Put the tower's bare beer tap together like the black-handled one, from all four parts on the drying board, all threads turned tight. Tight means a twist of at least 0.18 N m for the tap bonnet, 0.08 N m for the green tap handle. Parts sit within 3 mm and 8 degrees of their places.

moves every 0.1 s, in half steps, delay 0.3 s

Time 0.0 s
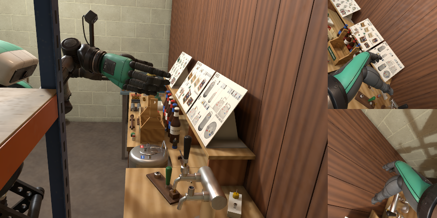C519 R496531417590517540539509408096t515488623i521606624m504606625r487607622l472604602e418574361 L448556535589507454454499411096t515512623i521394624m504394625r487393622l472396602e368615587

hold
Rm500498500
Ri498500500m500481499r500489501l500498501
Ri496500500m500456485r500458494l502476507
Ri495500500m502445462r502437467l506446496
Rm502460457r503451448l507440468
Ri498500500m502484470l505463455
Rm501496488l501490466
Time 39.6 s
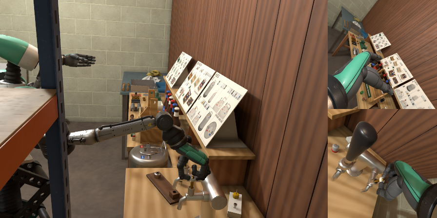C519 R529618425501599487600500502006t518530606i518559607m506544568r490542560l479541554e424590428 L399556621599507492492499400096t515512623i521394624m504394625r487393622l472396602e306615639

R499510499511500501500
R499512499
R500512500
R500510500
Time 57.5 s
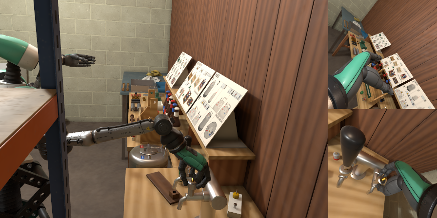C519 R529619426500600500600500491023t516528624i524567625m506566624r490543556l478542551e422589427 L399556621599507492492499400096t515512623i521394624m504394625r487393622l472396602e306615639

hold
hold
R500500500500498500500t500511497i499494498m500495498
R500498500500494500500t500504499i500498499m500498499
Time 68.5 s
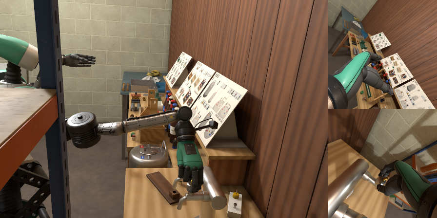C519 R529622426501600501518501402024t513527624i524565625m507567626r491540560l479539554e440589447 L399556621599507492492499400096t515512623i521394624m504394625r487393622l472396602e306615639

R499498501500498500500
R500498500500496500500m500501499
R500500497500480500500
R500500497500442500500
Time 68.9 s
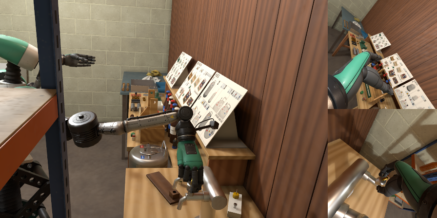C519 R529622427500600501517501402030t513523624i524569625m507570625r491540560l479539554e440589448 L399556621599507492492499400096t515512623i521394624m504394625r487393622l472396602e306615639

R497500497500406500500m500499500
R496500498501390501500t501500500r500500502l500500502
R496498498503388500500i500501500m500500501l500500503
R499498499503388500500t502500500
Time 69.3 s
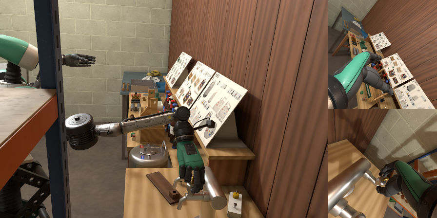C519 R529622427500600500536500407032t513523624i524570625m507571624r491540560l479539554e436589442 L399556621599507492492499400096t515512623i521394624m504394625r487393622l472396602e306615639

R500498497501388499500r499500502l500500502
R500498497501392499500l500500502
R500498497503402497500t500503500i500497500m500497500r500501503l500500502
R501498499503434497500t500505500i500494500m500495500
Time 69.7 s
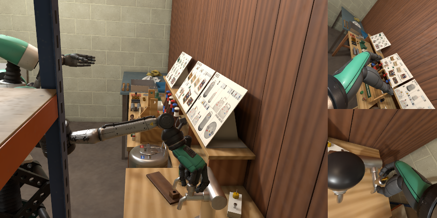C519 R528622426499600500592501461033t514523624i524570625m507571625r491540562l479539557e423589428 L399556621599507492492499400096t515512623i521394624m504394625r487393622l472396602e306615638

R503498500501470499500t500505500m500495500
R500498500500494500500t500501500i500496500m500496500
R500498500500512500500t500505499i499498499m500499499
R500500500500546500500t501511497i499496498m500497498r499500498l501500498
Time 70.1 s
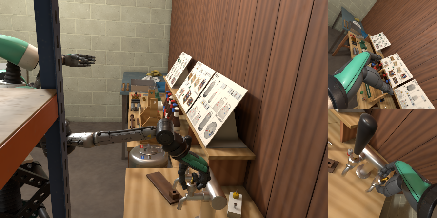C519 R528622426500600500597500526028t515525624i524568626m507568625r490540565l478539559e425589429 L399556621599507492492499400096t515512623i521394624m504394625r487393622l472396602e306615639

R500500500500582500500t502517496i499494498m499494497r499500497
R499500501501602499500t502515496l501500497
R500498503501608499500t502515496i499492498m500494498r500500497
R503498503499612499500m500493498r500500497l501500498
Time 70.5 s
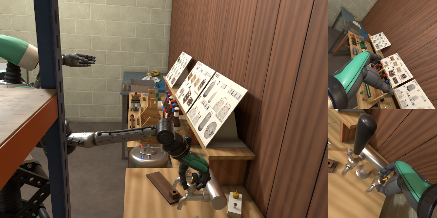C519 R529622426500600500599500515024t514526624i524565625m507565625r490541565l479539559e424589428 L399556621599507492492499400096t515512623i521394624m504394625r487393622l472396602e306615639

R503498503497614500500l500500498
R503498503499614501500t504515496r500501497l500500498e573506577
R503498503500610500500t503513497i498494498m500495498r500500498
R501496504497578500500t501505499i499498499m500498499r500500499
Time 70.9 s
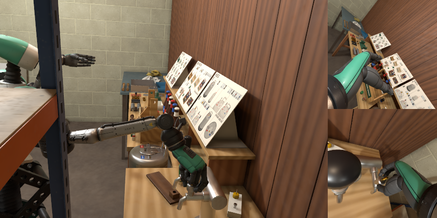C519 R528622426500600501582500443022t514528624i524565625m506565625r490540561l479540556e425589429 L399556621599507492492499400096t515512623i521394624m504394625r487393622l472396602e306615639

R500498506499540501500t501500500i500501500m500501500r500500502l500500501
R500498503500510503500t501499500i501501500r500500502
R499498501500494503500t501498500i500501500m500501500
R499500501500458500500t500497500i500502500m500501500
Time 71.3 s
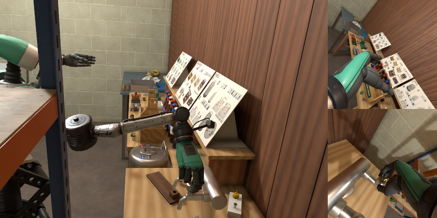C519 R529622426501600501523500403023t512527624i524565625m506566625r490540559l479540554e438589445 L399556621599507492492499400096t515512623i521394624m504394625r487393622l472396602e306614639

R500500500500418500500t500497500i500503500m500502499
R499500499501394501500t500498500
R496498498501388501500i500502500l501500501
R496498498503386500500t501500500m500501500r500500502l501500502
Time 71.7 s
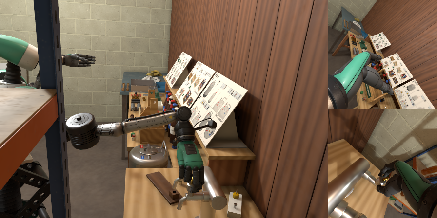C519 R529622427500600500530500405028t513525624i524567625m506569626r490540561l478540555e437590443 L399556621599507492492499400096t515512623i521394624m504394625r487393622l472396602e306614638

R499498499503386500500m500501501l501499502
R500498497503390500500t501500500i499501500r500500502l500500502
R500498497503396497500t501501500i499500500r500500504l500500503
R501498499503420497500t501505500i500496500m500495500r500500503
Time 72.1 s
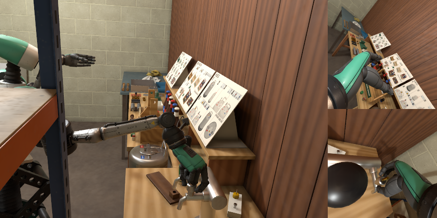C519 R528622426499600500589501454031t513523624i524570625m506570624r490540561l479539556e424589428 L399556621599507492492499400096t515512623i521394624m504394625r487393622l472396602e306615638

R501498499501456499500
Ri500496500m500495500
R500498500501502499500t500501500i500501500m501500500
R500500500501532499500t500507498i499498499m500498498r500500499l500500499
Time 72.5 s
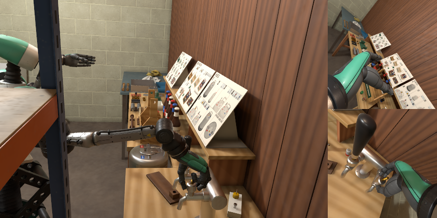C519 R528622426500600500597500523029t515525624i524569625m506569625r490540566l479539559e424589428 L399556621599507492492499400096t515512623i521394624m504394625r487393622l472396602e306615639

R500500500500570500500t501514497i499495499m500495498r500500497l501500497e476504476
R500500503500596500500t502514496m500495498
R501498504500606500500t503514496i499493498m500494498r500500497l501500497
R503498503500610500500r500500497l501500497
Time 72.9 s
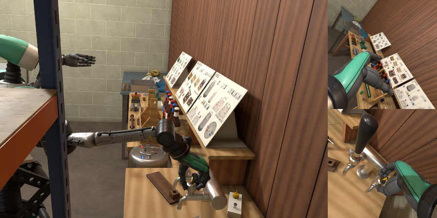C519 R528622426500600500598500521025t515526624i524567625m506566625r490540566l479539560e424589428 L399556621599507492492499400096t515512623i521394624m504394625r487393622l472396602e306615639

R503498503497612500500
R503498503497614500500i499494499r500500497l500500498e566506567
R504498504497614500500
R503496506497594500500t502508498i500497499m500497499r500500499
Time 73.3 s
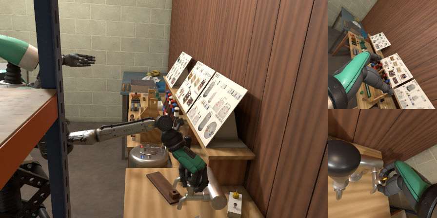C519 R528622426500600501587501450023t514528624i524566625m506565625r490540562l479539556e424589428 L399556621599507492492499400096t515512623i521394624m504394625r487393622l472396602e306615639

R501498504499556501500t501501500i500500499m500499500r500500501l501500501
R501498504499522501500t501499500i500501500m500501500
Rt501498500i500502500m500501500r500500501
Rt501498500i500503500m500501499
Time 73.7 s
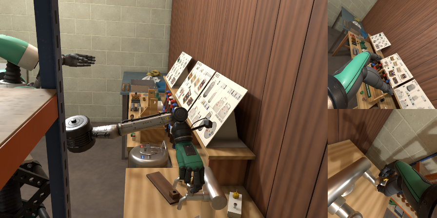C519 R529622426501600500527500404023t512527624i524565625m506565625r490540559l479539554e438590444 L399556621599507492492499400096t515512623i521394624m504394625r487393622l472396602e306615639

R499500501
Ri500501500m500500499
Ri500499500
hold
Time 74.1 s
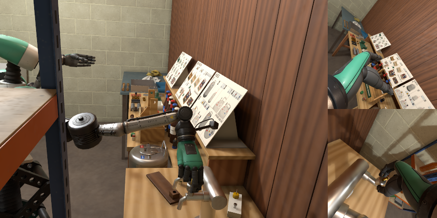C519 R529622426500600500518500402028t513525624i524568625m506568625r491540560l479539555e440590448 L399556621599507492492499400096t515512623i521394624m504394625r487393622l472396602e306615639

R500498500500496500500m500499500
R500500500501472499500
R499500499503432500500
R497500497501402501500m500498500
R497498497501390501500
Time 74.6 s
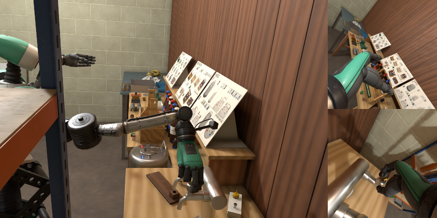C519 R529622426500600500519500402029t513524624i524568625m506569625r491540560l479539555e440590448 L399556621599507492492499400096t515512623i521394624m504394625r487393622l472396602e306615639

R497498500503388500500m500501500
R499498499501388499500r500500501l500500501e453496454
R500498497501388499500t501500500i500501500r500500502
R500498497503392500500l500500502
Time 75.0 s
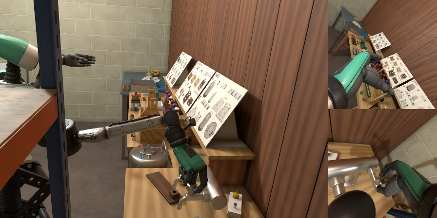C519 R529622426499600500579501438029t513524624i524568625m506568625r491540560l479539555e428590432 L399556621599507492492499400096t515512623i521394624m504394625r487393622l472396602e306615639

R501496499503408497500t502503501i500498501m500497501r499500505l500500504
R501498499503442497500t501504501m500496501
R500498497501476499500t501505500i500496500m500496500
R500500500500498500500i500499499m500499499
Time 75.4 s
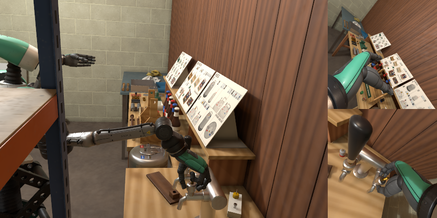C519 R528622426499600500599501512030t514524624i524569625m506569625r491540562l479539556e423589427 L399556621599507492492499400096t515512623i521394624m504394625r487393622l472396602e306615639

R500500500500518500500t501509497i499497499m500498498r500501498l500500499
R500500500500554500500t501515496i499494499m500495498r500500497l500500497
R500500500500586500500t502516496i499494499m500494498r500500497l501500497
R500498503500604500500t502513496r500500497
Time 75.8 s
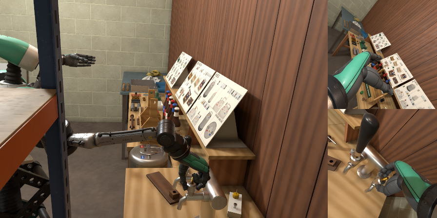C519 R528622426500600500596500527025t515526625i524567625m506566625r490540566l479539559e425589429 L399556621599507492492499400096t515512623i521394624m504394625r487393622l472396602e306615639

R501498504499610499500t502514496i499493498r500500497l501501498
R504500504499612499500r500500497l500500498
R504498504499614499500t503514496r500500497l500500498e561508558
R503498503499614499500i499494498r500501497l500500498
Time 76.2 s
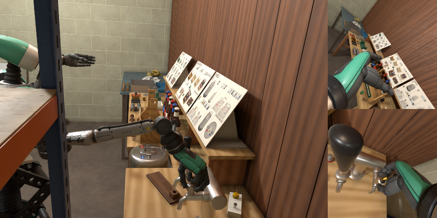C519 R528622426499600501594501466023t514528624i524566625m506566625r490540562l479539556e422589427 L399556621599507492492499400096t515512623i521394624m504394625r487393622l472396602e306615639

R503496503497606500500t503511498i499496499m500496499r500500498e576496598
R501498504499572501500t501504499i500499499m500499499r500500501l500500501
R501496504499534501500t500499500i500501500m500501500
R500498503499506501500i500501500
